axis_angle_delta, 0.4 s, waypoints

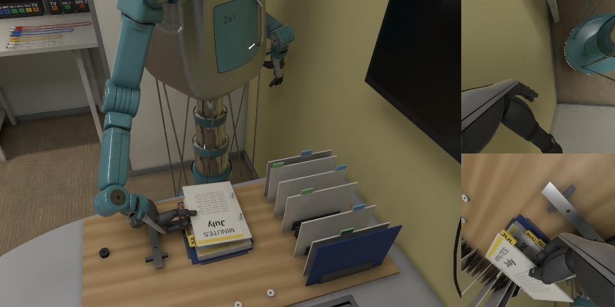R 271 -380 829, 54 84 -3, -4 -1 -100, 0, tips 15 40 124, 21 54 125, 4 54 125. L 15 318 888, -80 14 -59, -60 -29 74, 96, tips 15 12 123, 21 -106 124, 4 -106 125. Base. Camera 728 -795 1592, -47 59 -66, 77 63 2

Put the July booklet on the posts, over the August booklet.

right position: 0.1 0.2 -0.8; rotation: -0.85 0.52 0.00 16.4; thumb: 0.2 1.6 -0.6; index: -0.1 -0.9 -0.3; middle: 0.0 -0.4 -0.2
left position: 0.0 0.0 0.0
